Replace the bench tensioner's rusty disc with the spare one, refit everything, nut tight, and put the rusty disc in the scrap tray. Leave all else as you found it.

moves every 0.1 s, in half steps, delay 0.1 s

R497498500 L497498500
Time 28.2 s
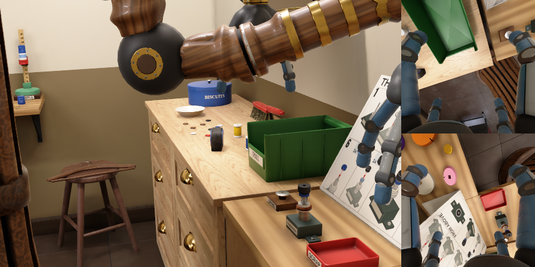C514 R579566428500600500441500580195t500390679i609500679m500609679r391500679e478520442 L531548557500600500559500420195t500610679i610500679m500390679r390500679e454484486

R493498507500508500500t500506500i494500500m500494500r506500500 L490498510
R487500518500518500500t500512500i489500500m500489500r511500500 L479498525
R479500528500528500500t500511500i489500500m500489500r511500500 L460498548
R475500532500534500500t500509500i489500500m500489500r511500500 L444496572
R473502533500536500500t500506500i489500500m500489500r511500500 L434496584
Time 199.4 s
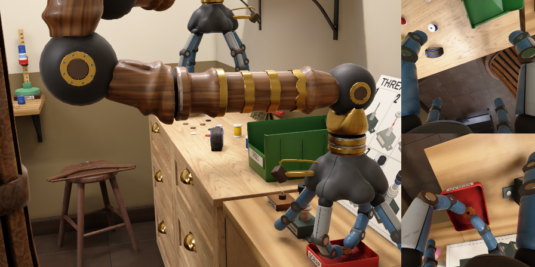C514 R555607449500600500573500568021t500480663i635500667m500521663r367500668e453521431 L506547590500600500559500420195t500610679i610500679m500390679r390500679e454493502

Rt500498500m500502500
R497494500t500496500i503500497m500504500r498500498
R497480500t500495500i505500496m500505500r493500495
R497464500i506500495r490500493
R497442500i506500496m500502500r491500493
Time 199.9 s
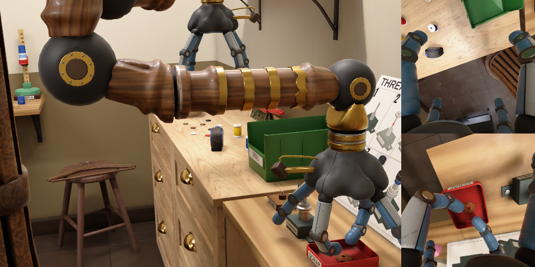C514 R555604449500600500573500568031t500475663i641500662m500525663r363500665e452521431 L506547590500600500559500420195t500610679i610500679m500390679r390500679e454493502

R497424500i504500497r495500495
R492414497r497500497
R486410494r497500497
R479408489r497500497
R474408486
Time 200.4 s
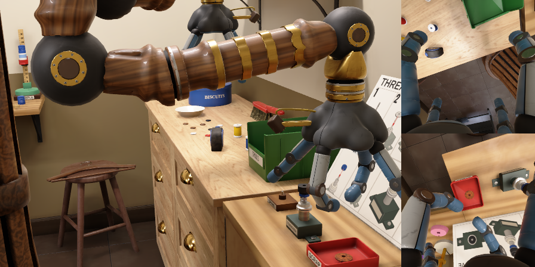C514 R553582448501600500573499568033t500474663i646500658m500526663r359500662e450521430 L506547590500600500559500420195t500610679i610500679m500390679r390500679e454493502

R472416485r497500497
R474428486r497500497
R480450491r497500497
R487470495
R493486498r495500496
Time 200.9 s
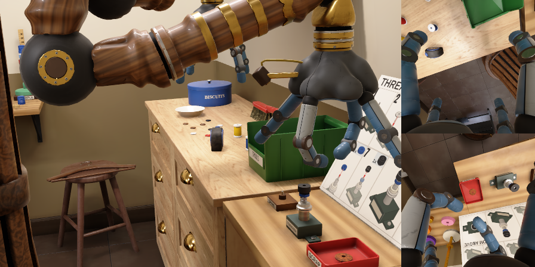C514 R547564444501600500573500568033t500474663i646500658m500526663r363500665e447520428 L506547590500600500559500420195t500610679i610500679m500390679r390500679e454493502

Rr494500495
hold
Rr495500496
Rr495500496
Rr495500496
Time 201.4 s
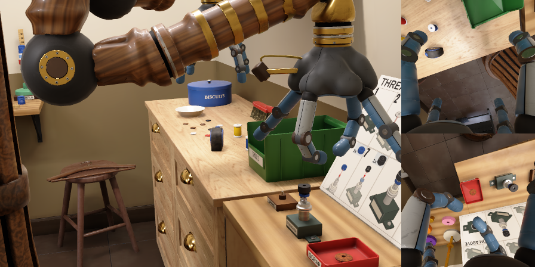C514 R547563444500600500573500568033t500474663i646500658m500526663r358500662e447520428 L506547590500600500559500420195t500610679i610500679m500390679r390500679e454493502

Rr497500497
hold
hold
hold
hold
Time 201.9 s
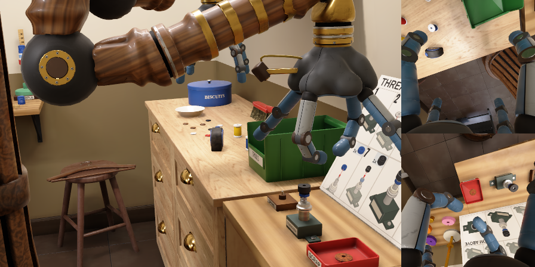C514 R547563444500600500573500568033t500474663i646500658m500526663r355500658e447520428 L506547590500600500559500420195t500610679i610500679m500390679r390500679e454493502

hold
hold
hold
hold
hold
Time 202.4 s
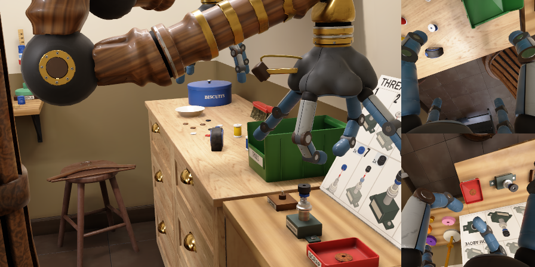C514 R547563444500600500573500568033t500474663i646500658m500526663r354500658e447520428 L506547590500600500559500420195t500610679i610500679m500390679r390500679e454493502

done
